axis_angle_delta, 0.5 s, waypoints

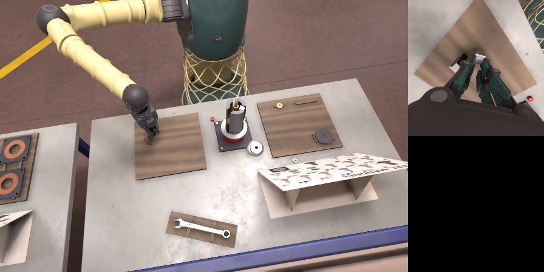R 669 -361 83, 0 -1 -100, -53 85 -1, 13. Base. Camera 1200 -153 993, -46 1 -89, 13 99 -6

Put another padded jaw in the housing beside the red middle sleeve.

position: 0.8 4.2 7.6; rotation: 0.04 -0.02 -1.00 10.5; gripper: 0.8
base: 0.0 0.0 0.0
